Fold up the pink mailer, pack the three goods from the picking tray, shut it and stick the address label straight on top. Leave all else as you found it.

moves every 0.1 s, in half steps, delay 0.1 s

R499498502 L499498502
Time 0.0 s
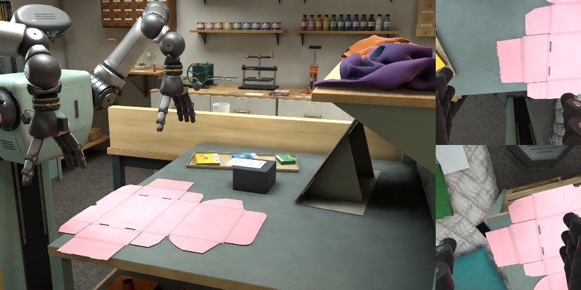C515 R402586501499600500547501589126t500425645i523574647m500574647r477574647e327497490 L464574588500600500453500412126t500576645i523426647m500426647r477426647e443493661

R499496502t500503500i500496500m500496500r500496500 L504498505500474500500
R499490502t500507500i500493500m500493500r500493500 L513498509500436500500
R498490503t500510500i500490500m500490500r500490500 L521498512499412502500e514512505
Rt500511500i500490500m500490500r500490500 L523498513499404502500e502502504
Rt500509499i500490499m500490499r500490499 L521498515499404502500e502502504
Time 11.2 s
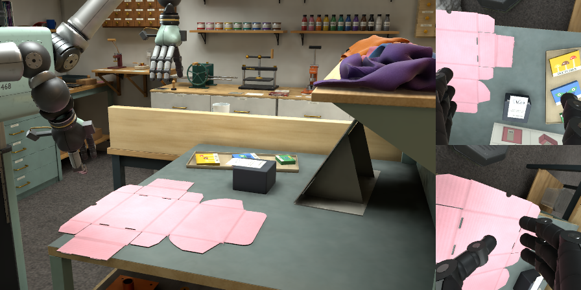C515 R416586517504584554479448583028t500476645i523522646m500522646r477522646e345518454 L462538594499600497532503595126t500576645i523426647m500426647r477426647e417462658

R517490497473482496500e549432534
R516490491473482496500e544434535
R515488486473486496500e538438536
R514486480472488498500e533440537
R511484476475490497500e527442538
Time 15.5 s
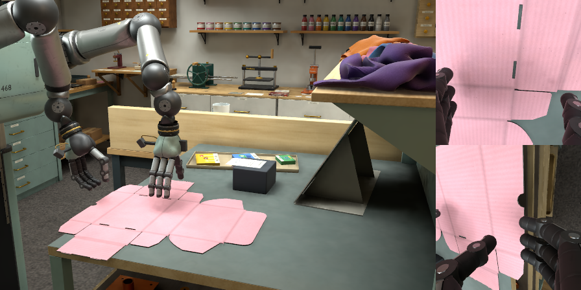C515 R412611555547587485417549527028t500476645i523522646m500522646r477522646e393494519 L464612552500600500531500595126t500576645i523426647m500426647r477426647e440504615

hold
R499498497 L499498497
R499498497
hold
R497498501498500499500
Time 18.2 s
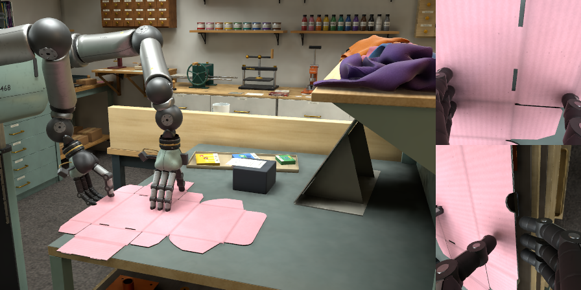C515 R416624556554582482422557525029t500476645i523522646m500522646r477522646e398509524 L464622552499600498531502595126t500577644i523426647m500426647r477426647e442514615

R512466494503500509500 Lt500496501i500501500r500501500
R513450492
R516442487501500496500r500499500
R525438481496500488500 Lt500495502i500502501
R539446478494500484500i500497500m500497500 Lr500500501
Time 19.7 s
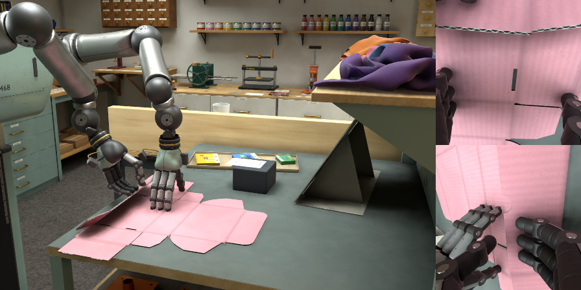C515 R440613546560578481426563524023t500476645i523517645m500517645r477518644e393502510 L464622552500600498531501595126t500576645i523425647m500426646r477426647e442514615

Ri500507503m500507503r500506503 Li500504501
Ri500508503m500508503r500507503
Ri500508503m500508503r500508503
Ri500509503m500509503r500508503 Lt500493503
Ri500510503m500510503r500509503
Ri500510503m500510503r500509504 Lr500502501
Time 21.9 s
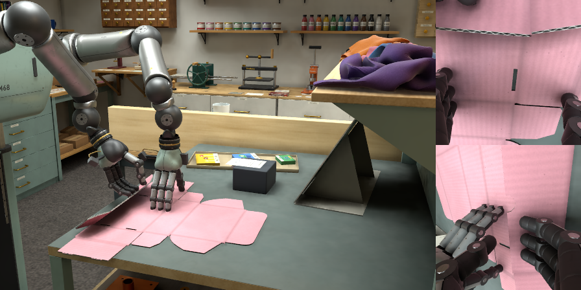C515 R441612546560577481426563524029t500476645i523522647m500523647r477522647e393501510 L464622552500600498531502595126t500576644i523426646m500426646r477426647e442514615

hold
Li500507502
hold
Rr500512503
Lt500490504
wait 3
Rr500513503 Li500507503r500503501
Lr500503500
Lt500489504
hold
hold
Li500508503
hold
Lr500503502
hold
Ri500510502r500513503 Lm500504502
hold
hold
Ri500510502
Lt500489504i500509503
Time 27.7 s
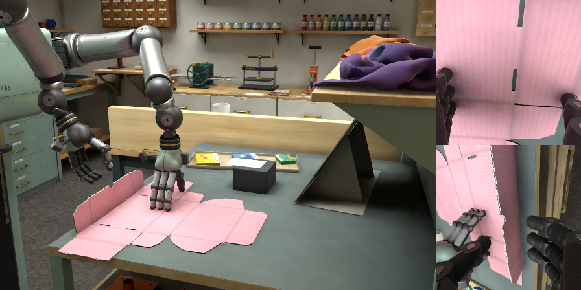C515 R416601542551586494419550531046t500468645i523531647m500531647r477532647e379488492 L465622552500600499531501595126t500576645i523426647m500426646r477426647e442514615

R463508448535492527500e375542336 Li500511503
R463508448537492528500
R461508444538492529500
R451512440542490524500 Lt500487505
R441520438545488516500
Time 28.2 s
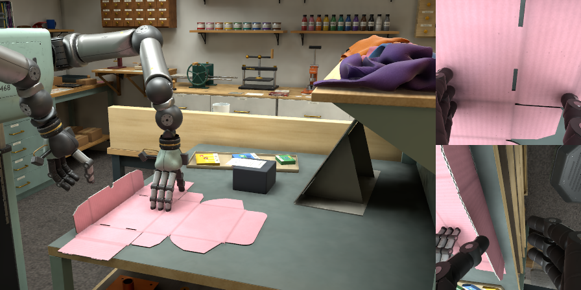C515 R403603528528592528408517536047t500467645i523531646m500532646r477532647e342501456 L464622552500600498531502595126t500576645i523426646m500426647r477426647e443514615

R432526436548488511500
R430530435549488507500e348594466 Lm500504502
R454544447537492503500e404582485 Li500510504
R489556463520496499500e467558495
R509544484507498500500e506532499 Lt500486505
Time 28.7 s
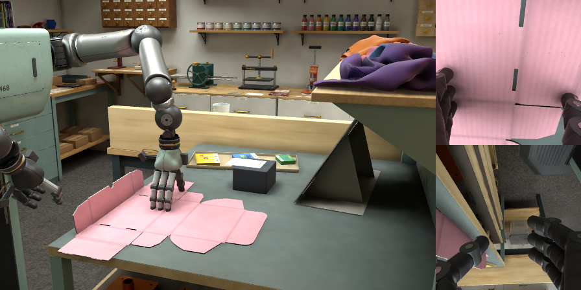C515 R390613514520577560405501531047t500467645i523531646m500532646r477532647e312522447 L464622552500600498531502595126t500576645i523427647m500426647r477427647e443514616

R507520497502500501500
R502502501 Lr500502501
hold
hold
hold
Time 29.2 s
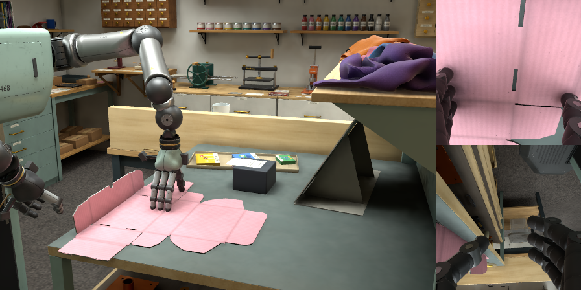C515 R390615513520577561405500531047t500467645i523531646m500532646r477532647e312524447 L464622552500600498531502595126t500576645i523426647m500426647r477426647e443514616

R503500502
R505500503 Lm500503501
R505500503
hold
Li500509504
hold
R511502498 Li500509503r500502501
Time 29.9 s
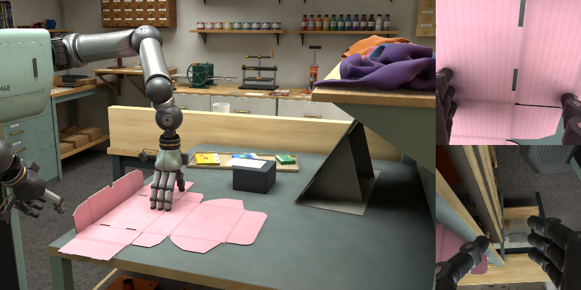C515 R391615514520577561405500531047t500467645i523531646m500532646r477532647e313524447 L464622552500600498531502595126t500576645i523426647m500426647r477426647e443514616

R537506489e532506503
R558508479500498500500e548512501
R563504465e549502502
R560496461 Lt500486504m500503501
R565490472 Lr500502500
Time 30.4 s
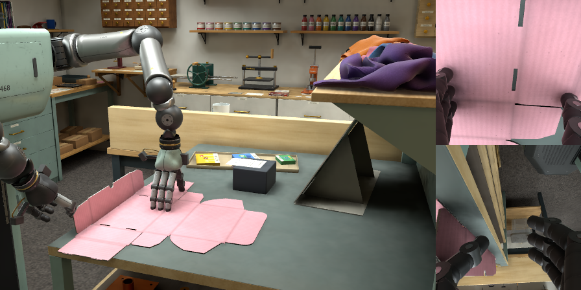C515 R402616507519577561405500530047t500467645i523531646m500532646r477532647e324524448 L465622552500600499531501595126t500576645i523426647m500426647r477426647e443514615

R569492491r500499499
R566492516
R563494536t500501500i500498500m500498500r500498500 Lr500502501
R551498550t500496501
R540502554t500496502r500498500
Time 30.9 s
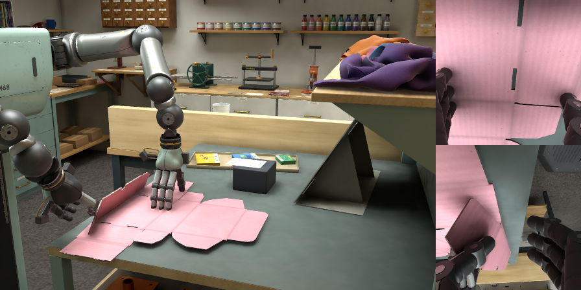C515 R416615507519577561405500531037t500477642i523531646m500531646r477531646e335524450 L465621552499600497530503595126t500575645i523425646m500425646r477426646e443514617

R527506553t500494504i500495500m500495500r500495500
R515510542t500497503i500493500m500493500r500493500 Lt500488505m500504501
R503506531t500501502i500490500m500490500r500490500e517500504 Lm500503501
R497502525t500504501i500489500m500489500r500489500e510496507
R495502518i500489500m500489500r500489500 Lr500501501
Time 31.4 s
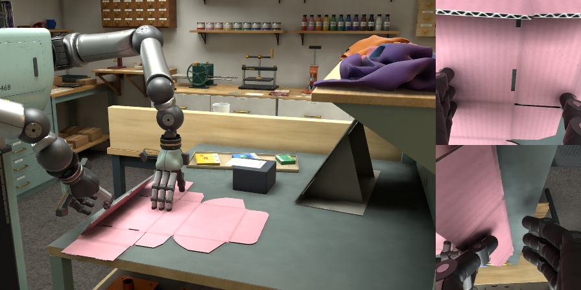C515 R422615519520577561405500530026t500479644i523522646m500523647r477522647e343525452 L465622552499600499530502595126t500575645i523427647m500427647r477426647e443514615

R495504514t500503501i500495500m500495500r500495500
R499502509t500504500i500495500m500495500r500495500 Lt500489504i500507502
R503500507t500504500i500495500m500495500r500495500
R504498505t500505500r500495500 Lt500490504
R504498505t500504500i500495500m500495500r500495500 Li500506503
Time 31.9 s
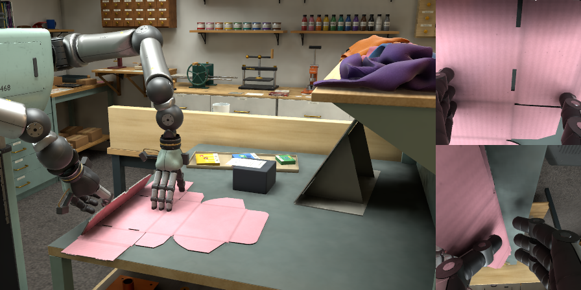C515 R421616522520577561405500530011t500484645i523512647m500513647r477512647e343525453 L465622552500600499530501595126t500574646i523427647m500426646r477426647e442514615

Rt500504500i500495500m500495500r500495500 Lr500501500
R502500501t500504500i500495500m500495500r500495500
Rt500504500i500495500m500495500r500495500 Lt500491503m500502501
Rt500504501m500496500 Li500505502
Rt500504501
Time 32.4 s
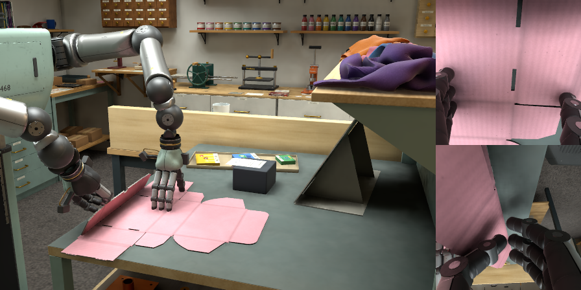C515 R421615522520577561405500530000t500490645i523506647m500506647r477506647e343525453 L465622552500600499530501595126t500574646i523427647m500426647r477426647e442514615

Rt500501499m500498499r500498499
Rt500505498i500497499m500496498r500497499 Lt500492502
Rt500503498i500498499r500498499 Li500504501
Rm500497499r500499500 Lt500493502
R506502499t500496500i500506501m500503500r500507501
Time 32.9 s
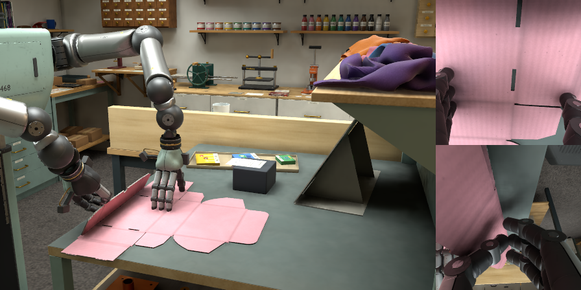C515 R421615522520577561405500530000t500492645i523503646m500506647r477503646e343525453 L465622552499600499530502595126t500575645i523427647m500426647r477426647e442514615

R508502498t500488500i500516501m500512500r500516501
R510502500t500483500i500519500r500514499 Lt500493503
R509494497t500483500i500516500m500515499r500516500
R506472487t500485500 Li500503502r500502500
R504452476501502503500t500489500
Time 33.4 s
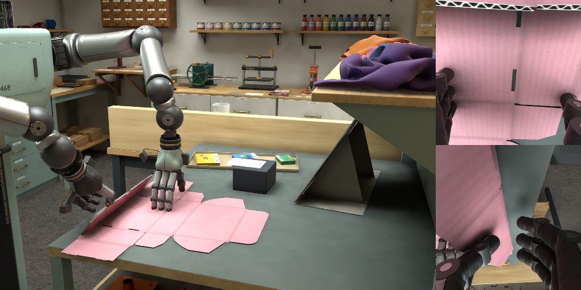C515 R423613521520577561405500530026t500477644i523522647m500521646r477521646e344524453 L465622552500600498530502595126t500575645i523427647m500426647r477426647e443514615

R505444465502510508500t500491500m500503500
R511446452503522517500 Lt500494503
R516448434504536529500 Lm500502501r500501501
R523458428507546539500t500501500i500497500m500498500r500497500 Li500502501
R534482443512548540500t500506500i500495500m500496500r500495500
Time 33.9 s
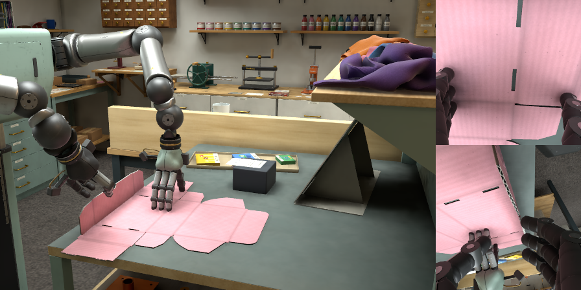C515 R426599506519578559418480553037t500469644i523523647m500524646r477523647e340518452 L465622552499600499530502595126t500575645i523427647m500426647r477426646e442514615

R545506463513548538500t500510500i500495500m500496500r500495500
R549518471513548538500t500511501i500495500m500496501r500495500 Lm500501501
R546518471513548538500t500509500i500496500m500496500r500496500e547512520 Li500501500
R546516471514550539500t500504500m500496500e547514523 Lt500495502
R546516471513550538500t500501500i500499500m500499500r500499500e547516523
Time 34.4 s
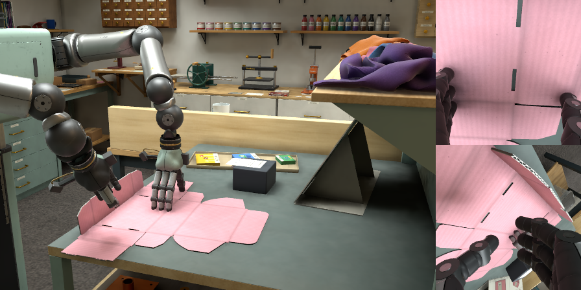C515 R438603496518577561461449577020t500480645i523517647m500518647r477517647e351522456 L465622552500600499530501595126t500575645i523427647m500426647r477426647e442514615

R546518471513548538500t500504499i500497499m500497499r500497499
R546520468512548535500t500502500i500499500m500499500r500499500
R546524468513544533500i500498500m500498500r500498500 Li500500501m500501500
R541532468512538528500t500499500i500501500m500501500r500501500
R541550465511528520500t500500501i500501500m500500501r500501500 Lr500500501
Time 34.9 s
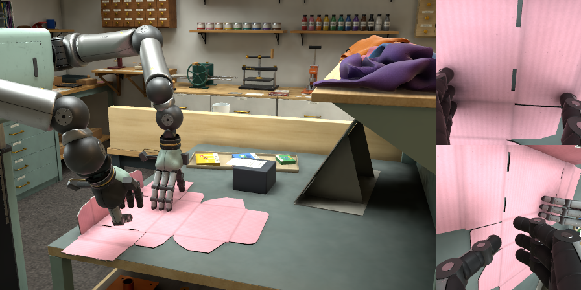C515 R450609487519576562513435575016t500482645i523515646m500516646r477515646e365528465 L465622552500600499530501595126t500575645i523427647m500426647r477426647e443514615

R533554467509516511500m500500501 Lt500496502
R520532482t500501500m500499500 Lt500496501i500500499
R506508495500502500500m500500499 Lr500501500
Lt500496501
hold
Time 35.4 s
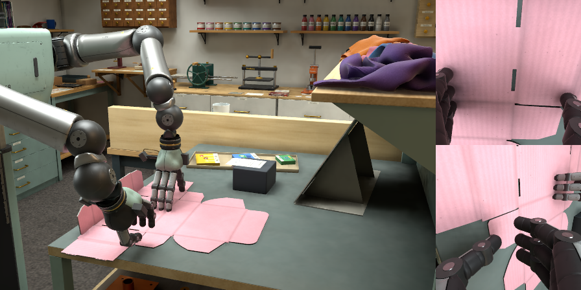C515 R454616482520574564522433571016t500483645i523516646m500516646r477516646e374533472 L465622552500600499530501595126t500575645i523426646m500426647r477426647e443514615

Lt500496502
Li500500501
R499500502
Lr500501500
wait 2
R506510502
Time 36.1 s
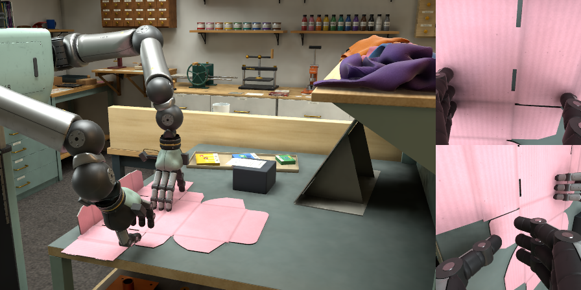C515 R454616482520574564522433571016t500483645i523516646m500516646r477516646e373533472 L465622552500600499530502595126t500575645i523426647m500426647r477426646e443514615

R512518503500498500500
R515522503499496502500 Lt500497502i500499500
R515520503500496500500 L492528504
R510516507500498500500
R505510513 Lt500497501
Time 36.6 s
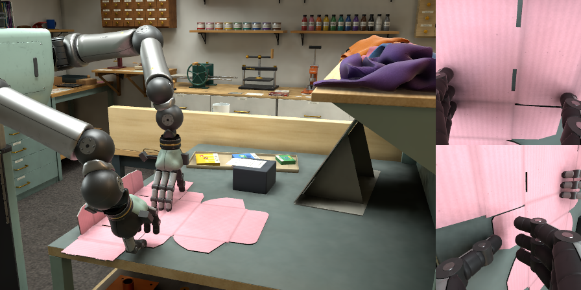C515 R457621483518574565520433571016t500483645i523516646m500516646r477516646e380537479 L465622552500600499530501595126t500575646i523426647m500426647r477426646e442514615

R503504517
R506502523 Lr500501501
R507502529
R508504535t500502500
R506506533 Li500498499m500501500
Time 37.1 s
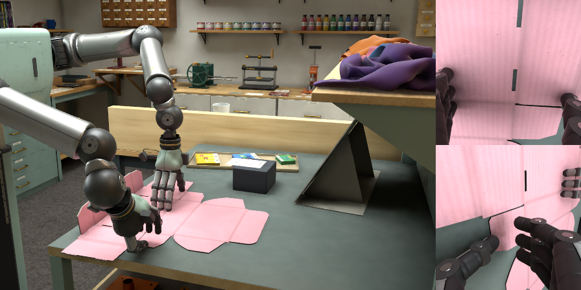C515 R458621484519575563522434572020t500478645i523516646m500516646r477516646e379536479 L465622552500600498530502595126t500576645i523427647m500427647r477426647e443514616

Rt500506500
R507502529
R507494529t500508499
R504484529t500511498 Li500497499
R504474529t500514497
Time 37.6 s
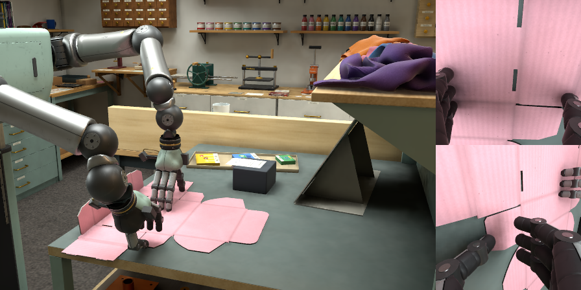C515 R458619485518576562522435573026t500473647i523516646m500516646r477516646e379535478 L465622552500600498530502595126t500576645i523427647m500427647r477426647e443514616

R506464533t500517496 Lm500499500
R508458542t500520495 Lt500496501r500500499
R511460554t500521494
R513470560t500517495i500504500m500503500r500504500 Lt500495502i500497499
R508480542t500508497i500505500m500505500r500505500
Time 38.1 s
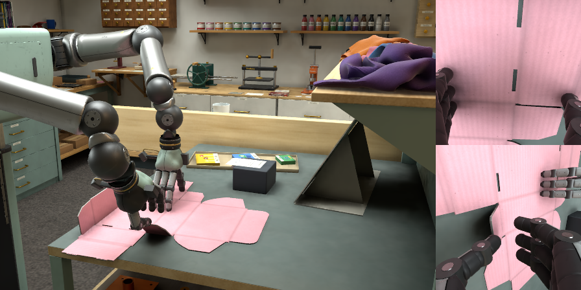C515 R460608493519575563521434572009t500490642i523517646m500517646r477517646e377529475 L465622552500600498530502595126t500576644i523426646m500426647r477426646e443514616

R497484501t500498500
R489504463t500491502 Lm500501500r500501501
R483536447t500488503 Li500499500
R487560459t500489503
R493564478t500492502 Lm500502501
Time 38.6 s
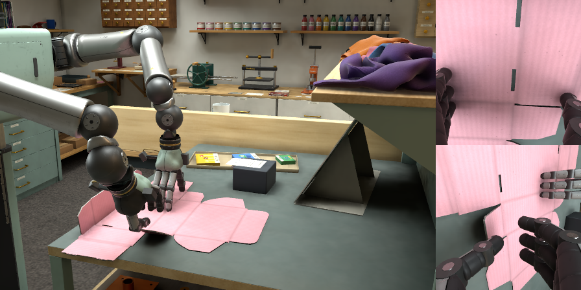C515 R458613485518574565520433571022t500482644i523521646m500521646r477521647e379532477 L465622552500600499530501595126t500575645i523425646m500425646r477425646e442514616

R497542493 Lt500497501i500499500r500502501
R500514500 Lt500497502i500499500
hold
Li500499500r500502501
hold
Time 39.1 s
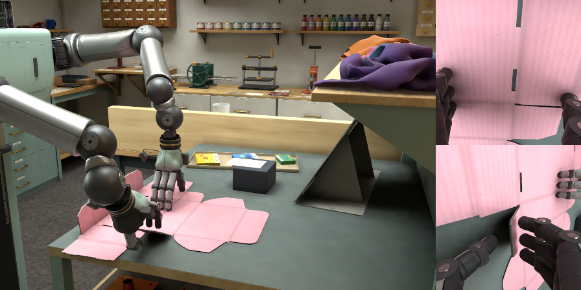C515 R458619484518574565520433571026t500478645i523521646m500521646r477521647e380536479 L465622552500600499530501595126t500576645i523426647m500426646r477426647e443514615

Lm500501501
R502502504 Lr500501501
R503504509
R506504519 Lt500496501
R507502529
R510488538494500501500
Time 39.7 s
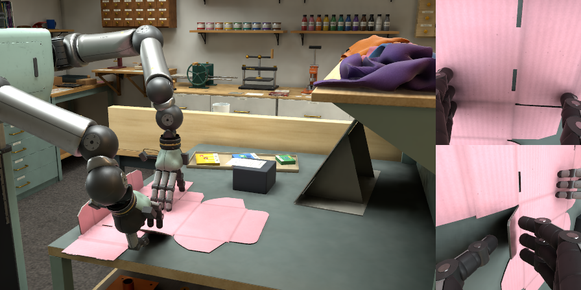C515 R459619487518574564521433571026t500478645i523521646m500521646r477521647e380536479 L465622552500600499530501595126t500576645i523426647m500426647r477426647e443514616

R511464544485500504500 Li500499499
R514450553477500506500
R515460563473500508500
R516480569472500510500
R520502574472500510500
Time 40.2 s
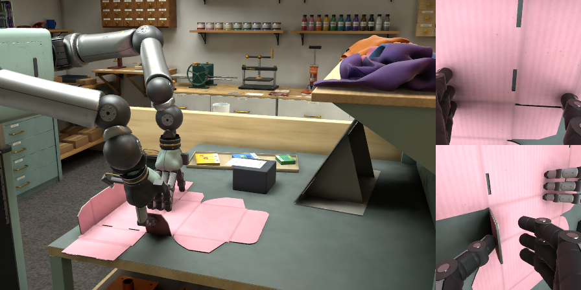C515 R462611498515584552523445581027t500476645i523521646m500521646r477521647e379528477 L465622552500600498530502595126t500576645i523426646m500426647r477426647e443514616

R518524568472500510500
R516544555473500508500t500502500 Lr500502500
R512546540479500505500
R505536521
R501520506
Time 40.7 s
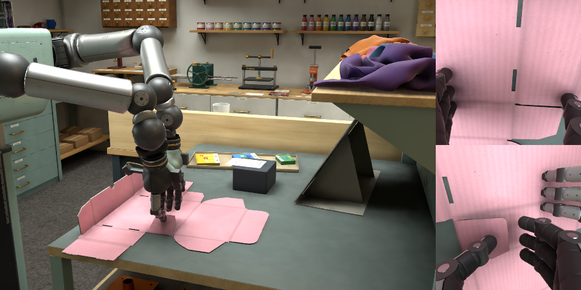C515 R467619514508595530526469591026t500477645i523521646m500521646r477521647e389528491 L465622552500600498530501595126t500576645i523426646m500426647r477426646e443514615

R498510499 Lt500496502m500502500
R491506503 Li500500501
R477498509
R466492511t500498500
R464486510t500497500
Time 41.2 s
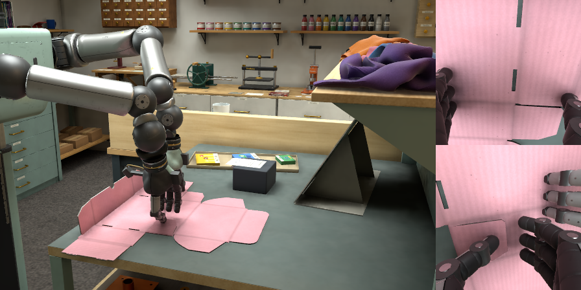C515 R464619515509595529526469591025t500479645i523521646m500521646r477521647e386528486 L465622552500600499530501595126t500576645i523426647m500426646r477426646e443514615

R464486510t500497500
R464488510
R468490512489500495500t500495500i500504500m500504500r500504500 L493522503m500501501r500502501
R474492514471504485500t500493500i500507500m500507500r500507500e481478478 L496508499503500499500
R479492517458506476500t500491500i500510500m500510500r500510500 L497496498503498499500
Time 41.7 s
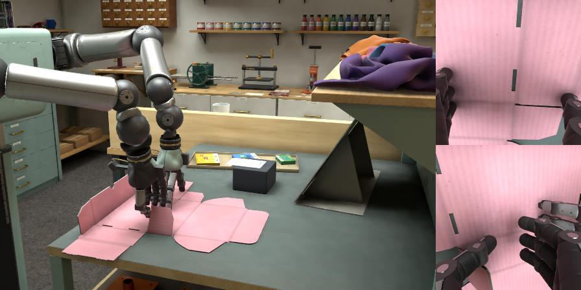C515 R455616518512596524526474593030t500475645i523522647m500523646r477522647e379525477 L465622552499600499530501595126t500576645i523426647m500426646r477426646e442513615

R480492518454508471500t500489500i500512500m500511500r500512500 L498484496501496498500t500496502
R481494516464506478500t500488500i500512500m500512500r500512500 L498462506494504498500t500496500i500503499m500504500r500504500
R489494512t500487500i500512500m500512500r500512500 L500434524480518501500t500495499i500507500m500507500r500506500
R494500508t500487500i500512500m500512500r500512500 L500420539471530504500t500493499i500510500m500509500r500509500
R497502508t500487500i500512500m500512500r500512500 L499416543467534506500t500491499i500510500m500510500r500510500
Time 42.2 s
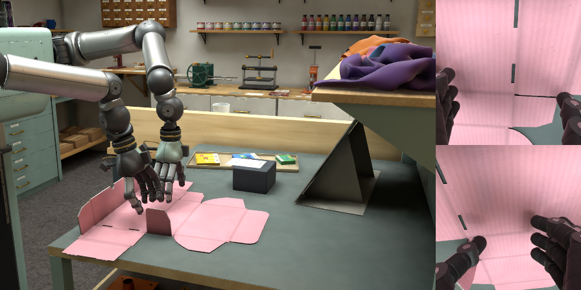C515 R452615520529596496528496596061t500460645i523539647m500539646r477539647e379522477 L465611554499599490537510592120t500569646i523431647m500432647r477432647e445506630

R498502506t500487500i500512500m500512500r500512500 L488434538469538503500t500491499i500510499m500510499r500510499
R498502503t500487500i500512500m500512500r500512500 L469460535472544495500t500493499i500510499m500510499r500510499
R495504504t500487500i500512500m500512500r500512500 L456482533474548489500t500494499i500510499m500510499r500510499e489494587
R495502504t500487500i500512500m500512500r500512500 L451488532475550487500t500494500i500510500m500510500r500511500
R497500505t500488500i500512500m500512500r500512500 L451490532476550486500t500493500i500511500m500511500r500511500
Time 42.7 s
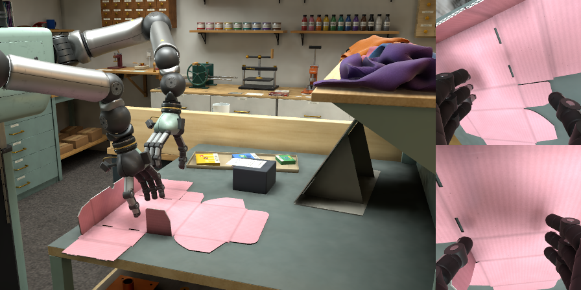C515 R451616522529596496528496596097t500442645i523557647m500557647r477557647e380522478 L459599564493594465570529565093t500559645i523447646m500448646r477448646e443502659

R498500506t500487500i500511500m500512500r500511500 L451490532476550486500t500492500i500512500m500512500r500512500
R497504505t500489500i500508500m500510500r500508500 L449494533479548485500t500491500i500512500m500512500r500512500
R495504504t500493501i500508500m500507500r500508500 L441498530480544486500t500491500i500512500m500512500r500512500e483526564
R495502504t500496500m500504500 L434502525481540485500t500490500i500505500m500505500r500505500e484536559
R497502505t500497500 L428506523485536483500t500490500i500505500m500505500r500505500
